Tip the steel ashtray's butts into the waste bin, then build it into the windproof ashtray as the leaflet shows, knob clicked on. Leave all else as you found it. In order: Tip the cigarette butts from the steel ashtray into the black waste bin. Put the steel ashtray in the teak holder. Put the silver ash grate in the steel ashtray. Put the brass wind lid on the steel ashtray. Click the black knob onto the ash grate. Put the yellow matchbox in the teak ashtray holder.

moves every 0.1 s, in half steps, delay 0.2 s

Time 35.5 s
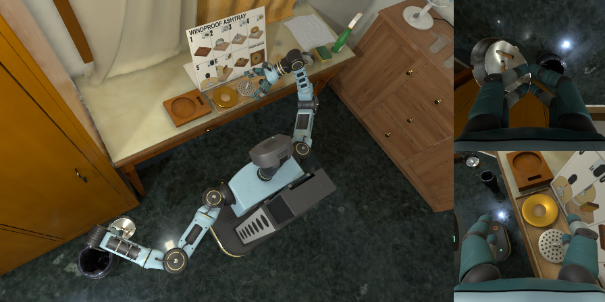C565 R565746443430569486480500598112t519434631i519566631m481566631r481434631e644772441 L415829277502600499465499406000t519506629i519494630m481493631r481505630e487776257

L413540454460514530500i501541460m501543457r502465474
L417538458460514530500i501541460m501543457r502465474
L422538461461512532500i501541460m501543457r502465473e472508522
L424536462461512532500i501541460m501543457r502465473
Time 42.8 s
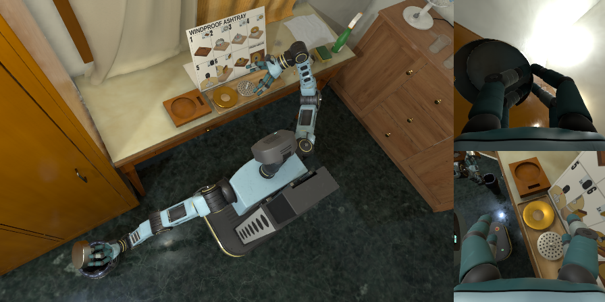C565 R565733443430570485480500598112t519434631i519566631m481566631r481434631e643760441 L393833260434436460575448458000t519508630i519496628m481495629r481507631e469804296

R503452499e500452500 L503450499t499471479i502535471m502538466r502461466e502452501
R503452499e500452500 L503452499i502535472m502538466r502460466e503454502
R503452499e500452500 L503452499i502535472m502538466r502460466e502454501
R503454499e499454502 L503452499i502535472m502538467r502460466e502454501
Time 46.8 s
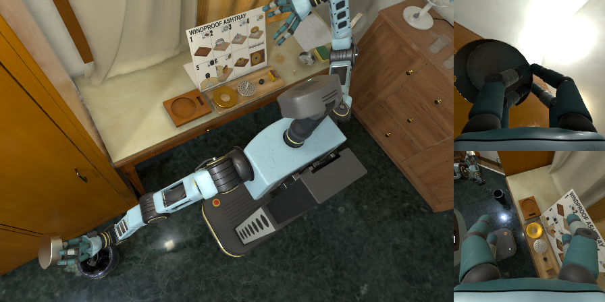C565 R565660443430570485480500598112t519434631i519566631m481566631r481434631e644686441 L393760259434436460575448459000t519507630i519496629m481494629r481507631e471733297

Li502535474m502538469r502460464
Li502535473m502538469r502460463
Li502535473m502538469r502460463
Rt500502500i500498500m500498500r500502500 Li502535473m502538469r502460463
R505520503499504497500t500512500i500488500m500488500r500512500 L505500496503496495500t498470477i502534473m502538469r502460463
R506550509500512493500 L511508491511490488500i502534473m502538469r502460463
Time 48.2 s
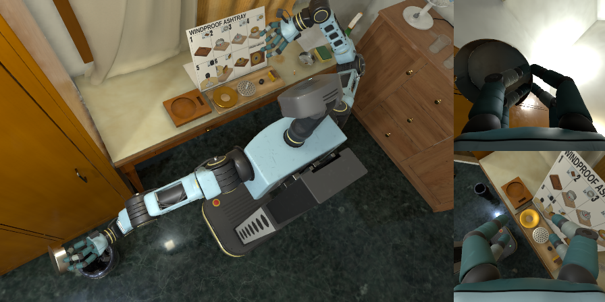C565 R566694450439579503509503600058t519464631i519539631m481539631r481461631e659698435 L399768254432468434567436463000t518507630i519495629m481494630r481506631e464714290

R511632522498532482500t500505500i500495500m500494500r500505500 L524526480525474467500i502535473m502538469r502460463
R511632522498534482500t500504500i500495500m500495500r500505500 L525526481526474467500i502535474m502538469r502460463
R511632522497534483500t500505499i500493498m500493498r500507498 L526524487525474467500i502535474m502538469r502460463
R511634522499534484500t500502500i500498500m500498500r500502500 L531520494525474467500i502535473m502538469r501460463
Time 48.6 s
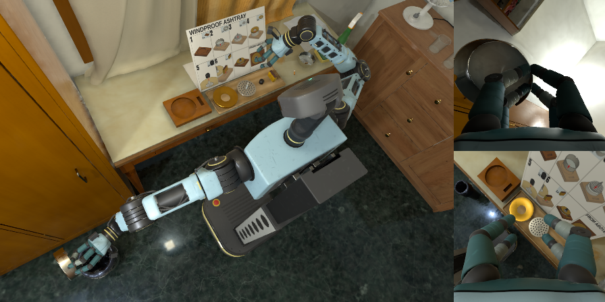C565 R568716454448585512528503596041t519472631i519530631m481529631r481470631e664701431 L403773250439491421559429462000t518507630i519495629m481494630r481506631e463707286

R509634523499532484500i500498500m500498500r500502500 L537516506527474468500i502535473m502538469r501460463
R506634523499530484500e490530500 L543512515529474469500i502536472m502538469r501460463
R499622523499524487500 L548508529530476467500i502536473m502538469r501460464
R488608521 L553504539530476467500i502536473m502538469r501460464
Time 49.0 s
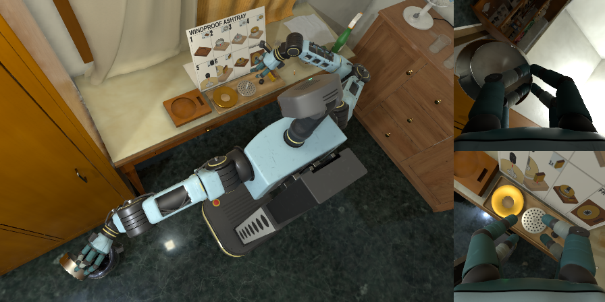C565 R569739458459589519545501589036t519474631i519526631m481526631r481474631e664706430 L409777250451514414551424459000t518507629i519495629m481494630r481506630e464701282

R485576514501508496500 L560502551532476468500i502536473m502538469r501460464
R490542508 L566498560533478469500i502536472m502538469r501460464
L571492573532478471500i502536472m502538469r501460464
R500504500 L576488584534478472500i502536471m501539468r501460463
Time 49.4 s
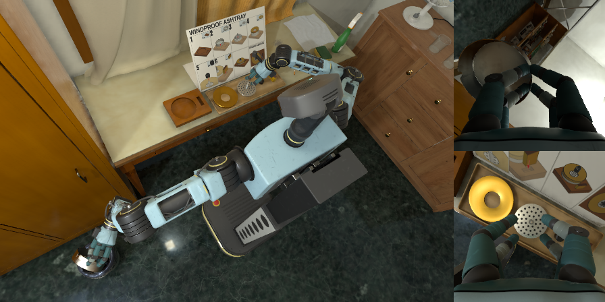C565 R567753461464591521551500586036t519474631i519526631m481526631r481474631e661711431 L418779258468537413542423452000t518507629i519494630m481494630r481506630e466694278

L581482594534480472500i502536471m501539468r501460463
L581476604534484475500i502537471m501539468r501460463
L580472609532486481500i502537471m501539468r501461464
L580468613530488484500i501537471m501539468r501461464
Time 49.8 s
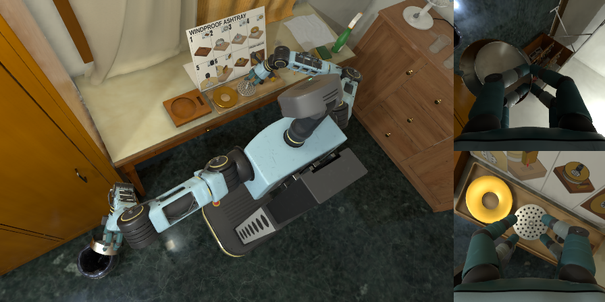C565 R567754461464591522551500586036t519474631i519526631m481526631r481474631e661711431 L431777273484557420536428441000t518506629i519494630m481493630r481506630e469689274

L577466614530490489500t500471479i501537471m501539468r501461464e507502490
L576464615528492490500i501537471m501539468r501461465
L575464617528492490500i501537471m501539468r501461465
L575464617527492489500i501537471m501539468r501461465
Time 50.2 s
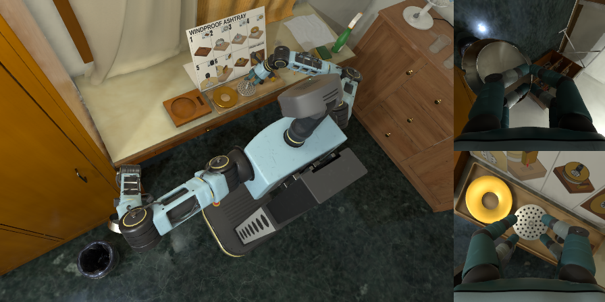C565 R567754461464591522551500586036t519474631i519526631m481526631r481474631e661711431 L444772292492571430534436431000t519506629i519494630m481493630r481506630e470688273

L573462616526494491500i501537470m501539467r501461464
L573462616526494491500i501537470m501539467r501461464
L573464616527494492500i501537470m501539467r501461465
L573464616527492492500i501537470m501539467r501461465
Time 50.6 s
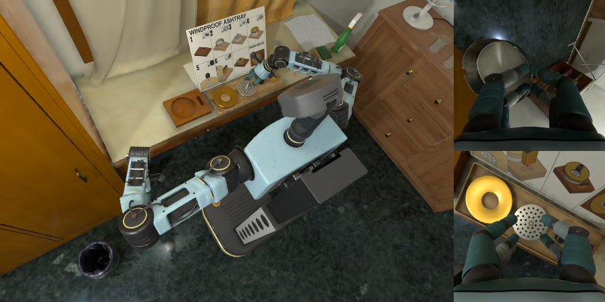C565 R567754461464591522551500586036t519474631i519526631m481526631r481474631e661711431 L456767311498581442533446423000t519506629i519494630m481493630r481506630e468690275

L575464617527492492500i501537470m501539467r501461465
L575464617527492492500i501537470m501539467r501461465
L575466617528494490500t498472479i501538470m501540467r501461465
L572466618530494492500i501538470m501540467r501461465
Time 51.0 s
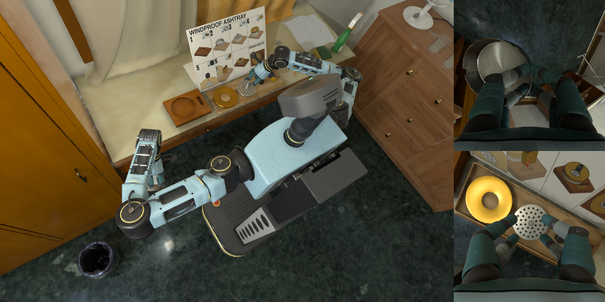C565 R567754461464591522551500586036t519474631i519526631m481526631r481474631e661711431 L468761331504589455534456417000t519506629i519494630m481493630r481506630e464693282

L568470620531494494500i502538469m501540467r501461465
L566476623534496497500t499472480i501538469m501540467r501461466
L560484629537496499500i501538468m501540466r501462465
L554490630540496501500i501538468m501540466r501462466e481516577
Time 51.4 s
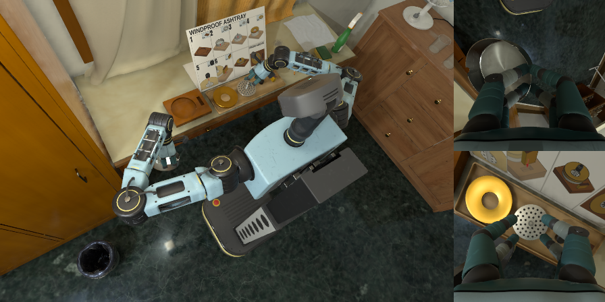C565 R567754461464591522551500586036t519474631i519526631m481526631r481474631e661711431 L479757351508595471535470411000t518506628i519494630m481493631r481505630e459697293

L547496632544496506500i501539468m501540466r501462466
L542502633548498509500i501539468m501540466r501462466
L541506635549498510500i501539468m501540466r501462466
L538508635549498510500i501539467m501540465r501462466
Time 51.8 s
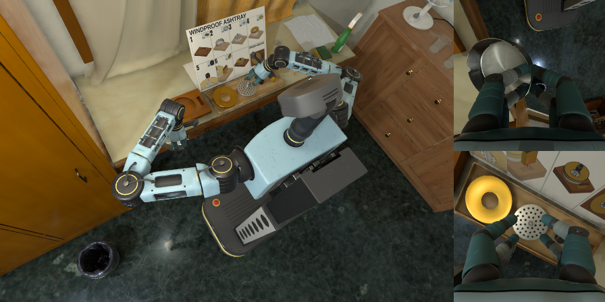C565 R567754461464591522551500586036t519474631i519526631m481526631r481474631e661711431 L487756373506600493537491407000t518506628i519494630m481493631r481505630e457700305

L538508635549498510500i501539467m501540465r501462466
L538508635549498510500i501539467m501541465r501462466
L523512625540498508500i501539467m501541465r501462466
L503516612530500506500i501539467m501541465r501462466
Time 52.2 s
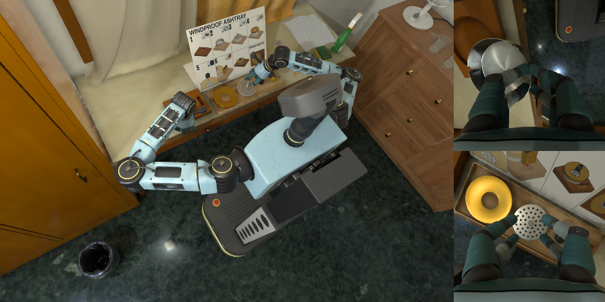C565 R567754461464591522551500586036t519474631i519526631m481526631r481474631e661711431 L493758396500598518537517409000t518505628i519494630m481493631r481505630e457704318

L490516578t499473481i501539467m501541465r501462467
L489510544511500502500
hold
Li501539467m501541465r501462467
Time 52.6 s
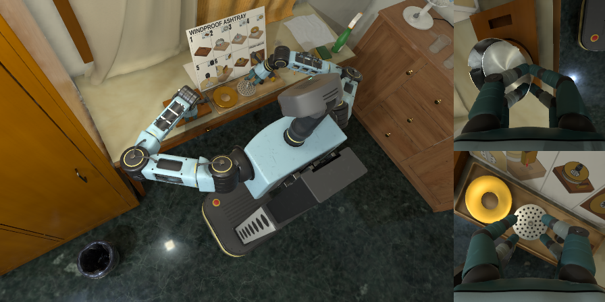C565 R567754461464591522551500586036t519474631i519526631m481526631r481474631e661711431 L493760411498595530536528411000t518505628i519494630m481493631r481505630e458708326

Li501539467m501541465r501462467
Li501539466m501541464r501462467
Li501539466m501541464r501462467
Li501539466m501541464r501463467
R498498499 L501500498i501539466m501541464r501463467
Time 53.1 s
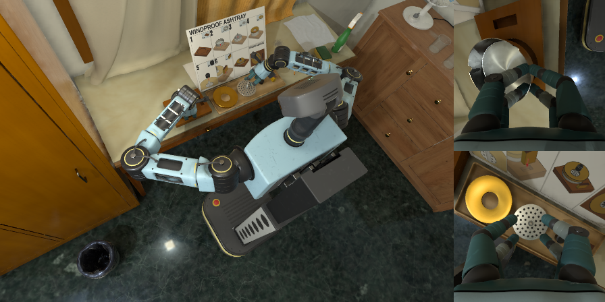C565 R567754461464591522551500586036t519474631i519526631m481526631r481474631e661711431 L492760412498595531537530412000t518505628i519494630m481493631r481505629e458708326

Li501539466m501541464r501463467
Li501539466m501541464r501463468
R499498497
hold
L499498497
Li501540465m501541464r501463468
L498500499501500498500
L500506500499500494500t500474482i501540465m501541464r501463468
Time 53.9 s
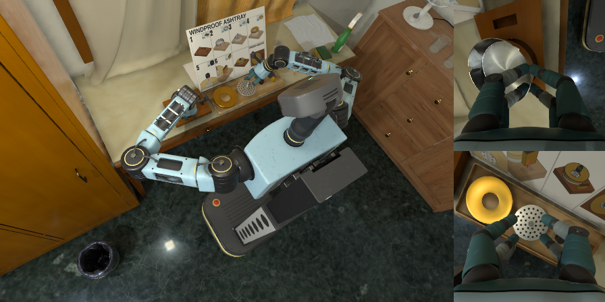C565 R566754461464591522551500586036t519474631i519526631m481526631r481474631e660711431 L492761412498595531537530412000t518505628i519494630m481493631r481505629e458708326

L500512500496500488500
L500518500495500487500i501540465m501541464r501463469
L498522499496500485500
L498526499495500489500
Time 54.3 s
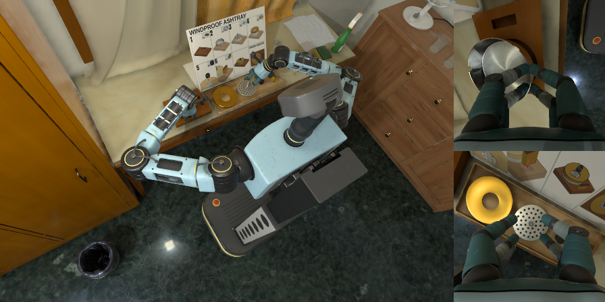C565 R566754461464591522551500586036t519474631i519526631m481526631r481474631e660711431 L492762412503595530538526411000t519505628i519494630m481493631r481505629e458709326

L498528499497500493500
L501528498
L501526498
L501516498
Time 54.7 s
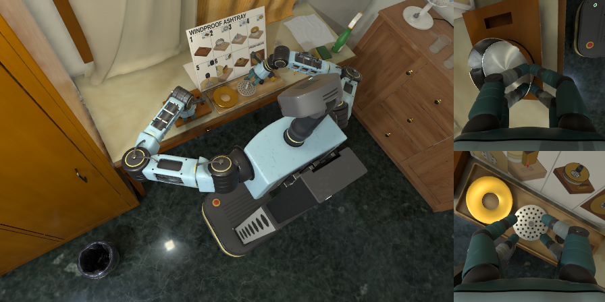C565 R566754461464591522551500586036t519474631i519526631m481526631r481474631e660711431 L492767412508596527539522411000t519505628i519494630m481493631r481505630e459710326

hold
Li501540464m501541463r501463469
Lt499474483i501540464m501541463r501463469
Li501540464m501541463r501463470
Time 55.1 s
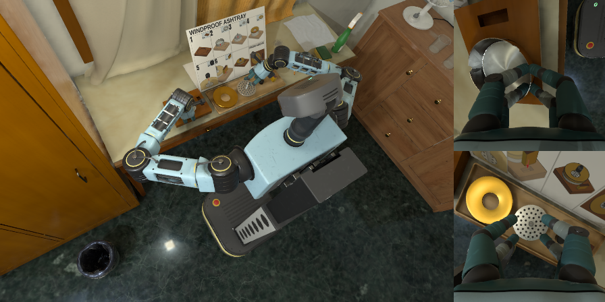C565 R566754461464591522551500586036t519474631i519526631m481526631r481474631e660711431 L492769412508596527539522411000t519506628i519493630m481492631r481505630e459711326

Lt499477485i501537469m501539468r501466474
Lt499489495i501520489m501520489r501483491
Lt500501500i500499500m500499500r500501500
Lt500503500i500497500m500497500r500503500
Lt500504500i500496500m500496500r500504500
Lt500514501i500486499m500486499r500515500
Lt500519501i500482499m500483499r500520500
Lt500513502i500486500m500487500r500515501
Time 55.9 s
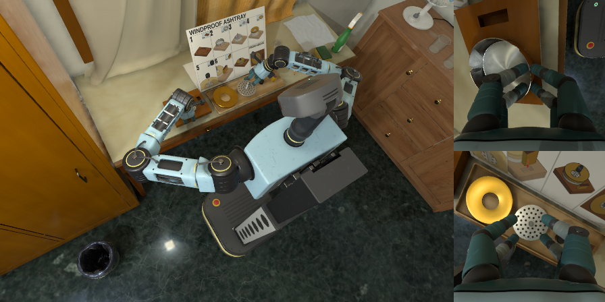C565 R566754461464591522551500586036t519474631i519526631m481526631r481474631e660711431 L492769412508596528539523411008t519512629i519488631m481486631r481511630e459711326

Li500493500m500494500
Li500498501r500507502
Lr500507501
R497516505 L498482492r500508501
R490538510 L497454483r500509502e492476487
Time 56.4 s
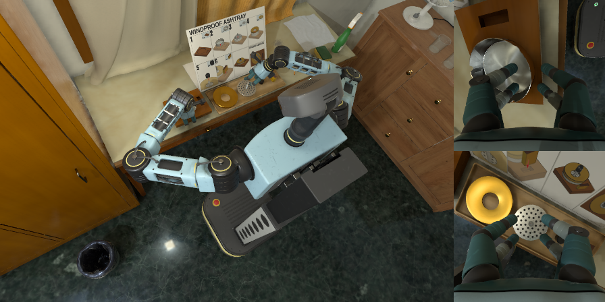C565 R567754461464591522551500586036t519474631i519526631m481526631r481474631e660711431 L492769412507596528539523411035t519525631i519474631m481474631r481522630e459711326

R485554514 L491422477499494497500r500504501
R483556515 L487398474499488494500r500499500
R484550513 L481396478500478490500r500497500
R486544510 L477404484499470487500r500497500
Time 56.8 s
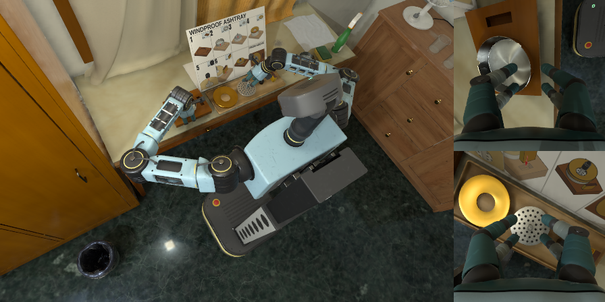C565 R564761464464591521551500586036t519474631i519526631m481526631r481474631e658714432 L491759409508596528542522412035t519525631i519474631m481474631r481529631e458707323

R490530508 L474414489499462484500t500501500
R493518503 L472420491498460482500
L472424491498458482500r500499500
L472424491500458483500
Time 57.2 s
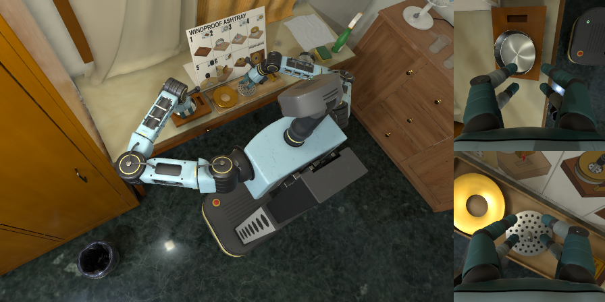C565 R562767465464591521551500586036t519474631i519526631m481526631r481474631e656717432 L487744407510595529559518422035t519526631i519474631m481474631r481526631e456702319

L471424492500458483500
R501498498 L471424492500458483500
L471424492500458483500e498476492
L474424492500458483500e497472491
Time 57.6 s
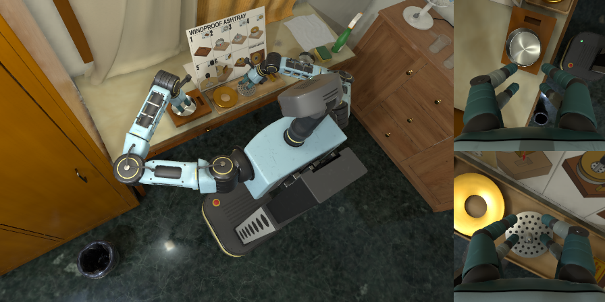C565 R562767465464591522551500586036t519474631i519526631m481526631r481474631e656717432 L482732406512594532578511438036t519526631i519474631m481474631r481526631e456699317

Re499498502 L476430493500462483500
L478438492500466486500
L483454496500474490500
L491474496
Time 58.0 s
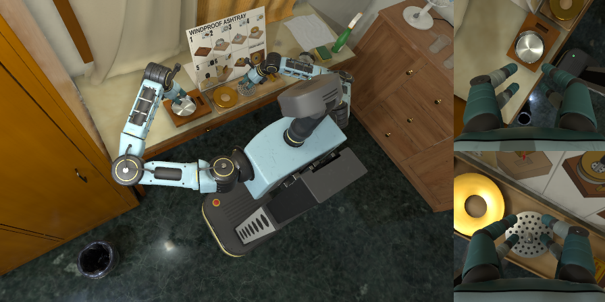C565 R562767465464591522551500586036t519474631i519526631m481526631r481474631e656717432 L478720405514593534590502457036t519526631i519474631m481474631r481526631e456694315

hold
L501496498
hold
hold
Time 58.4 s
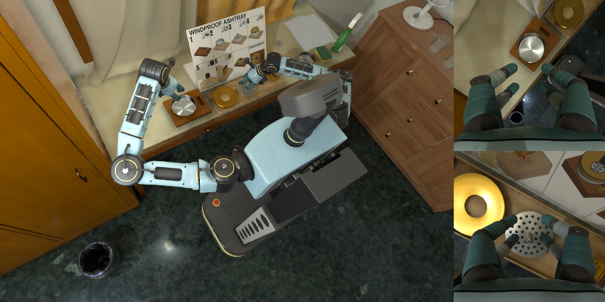C565 R562767465464591522551500586036t519474631i519526631m481526631r481474631e656717432 L476717405514593535593500463036t519526631i519474631m481474631r481526631e456693315

hold
Rt500503500i500497500m500497500r500503500
Rt500505500i500495500m500495500r500505500
Rt500505500i500495500m500495500r500505500
Rt500505500i500495500m500495500r500505500
Rt500505500i500495500m500495500r500505500
Rt500505500i500495500m500495500r500505500
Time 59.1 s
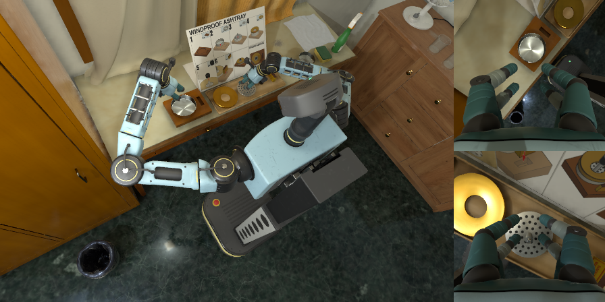C565 R562767465464591522551500586026t519479631i519522631m481522631r481478631e656717432 L476717405514593535593500463036t519526631i519474631m481474631r481526631e456693315

Rt500505500i500495500m500495500r500505500
Rt500505500i500495500m500495500r500505500
Rt500505500i500495500m500495500r500505500
Rt500504500i500495500m500495500r500505500
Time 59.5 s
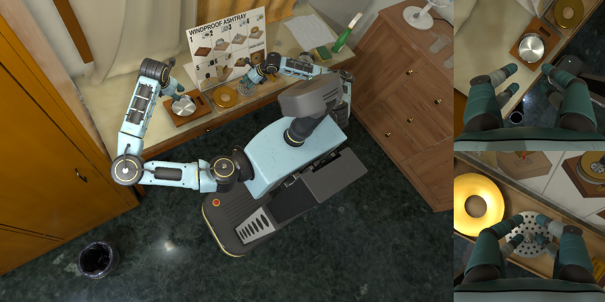C565 R562767465464591522551500586015t519485631i519516631m481516631r481484631e656717432 L476717405514593535593500463036t519526631i519474631m481474631r481526631e456693315

Rt500502499i500498499m500498499r500502499
Rt500506497i500491496m500490496r500510496
Rt500511494i500482491m500481490r500520490
R501486498t500516491i500475485m500472484r500528484 L494508484501496498500
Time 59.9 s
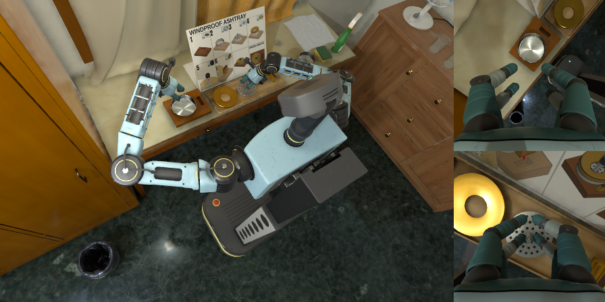C565 R562767465464591522551500586005t519490631i519511631m481513631r481487631e656717432 L476717405514593535593500463036t519526631i519474631m481474631r481526631e456693315

R501466498t500514492i500478486m500471483r500529483 L485518463504492498500
R499436497 L478528444506488499500
R496412495 L475530434506486499500
R469412481 L479526446504488498500
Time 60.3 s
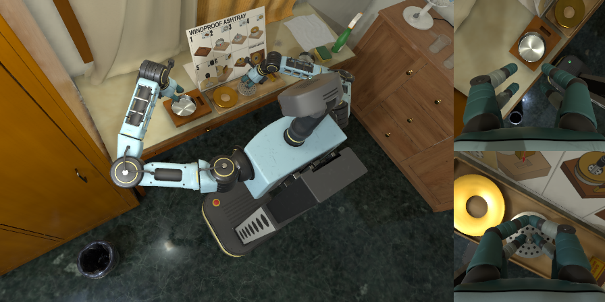C565 R562764465464591522551500586000t519495628i519505628m481511630r481488630e656716432 L475719402513592536594500465036t519526631i519474631m481474631r481526631e456693308

R435428467500502500500
R404454453500504500500 L495506487
R383474444e385516530
R375488438500504500500e375514523
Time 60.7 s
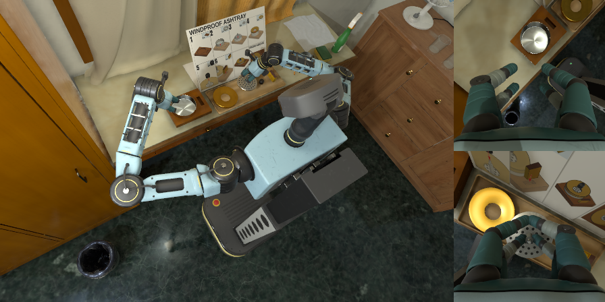C565 R556751462464591522552500586000t519495628i519505628m481511630r481488630e648715436 L472722394512591540596500471036t519526631i519474631m481474631r481526631e457693299

R373492434500504500500
R373494434
R373496434502504501500
R373496434501504503500
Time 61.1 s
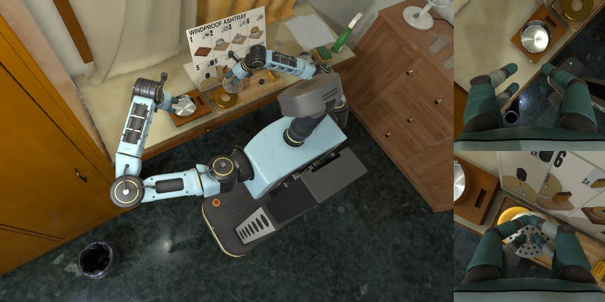C565 R535749453465591522554500584000t519495628i519505628m481511630r481488630e626717439 L471723394512591539596500471036t519526631i519474631m481474631r481526631e457693299

R375496435501504503500e372494475
R375496435501504503500e371488465
R375496435502504501500e373480456
R375496435502504501500e375476445
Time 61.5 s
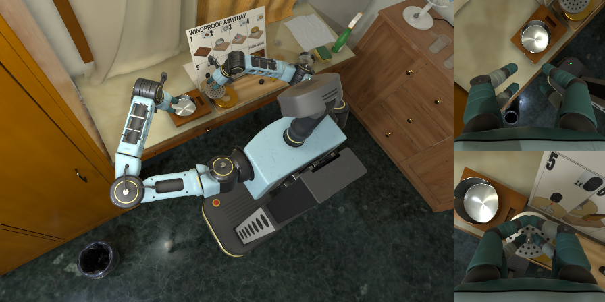C565 R514749442466591523556500583000t519495628i519505628m481511630r481488630e604717436 L471723394512591539596500471036t519526631i519474631m481474631r481526631e457693299

R376496436501504503500e377472435
R390504444501504503500
R414512455
R446516470502502504500
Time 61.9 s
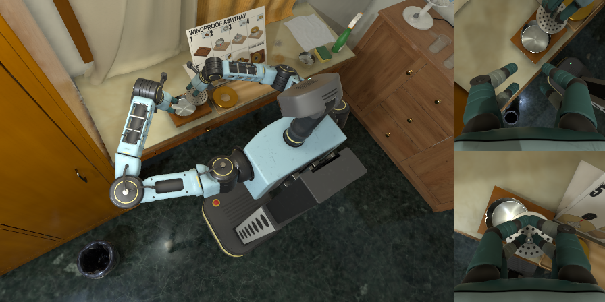C565 R493748432467591524558499582000t519495628i519505628m481511630r481488630e584713426 L471723394512591539596500471036t519526631i519474631m481474631r481526631e457693299

hold
R492504494
hold
hold
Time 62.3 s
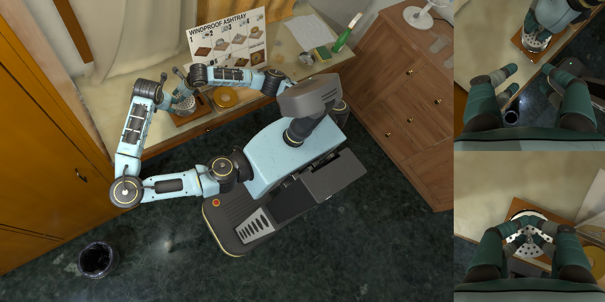C565 R484751427467591525559499581000t519495628i519505628m481511630r481488630e578712421 L471723394512591539596500471036t519526631i519474631m481474631r481526631e457693299

hold
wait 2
R504498501 L504498501
hold
R504498501
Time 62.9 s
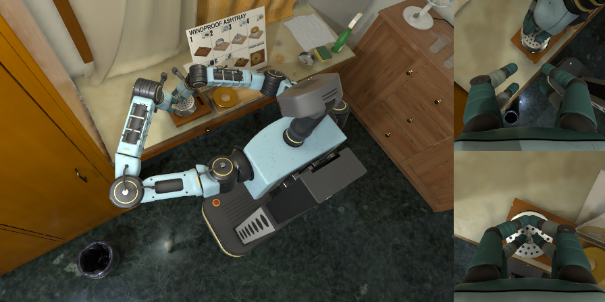C565 R483751428466591525559500581000t519495628i519505628m481511630r481488630e578712421 L471723394512591539596500471036t519526631i519474631m481474631r481526631e457693299

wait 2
R506514499
R507532497
R507546497
R505552496
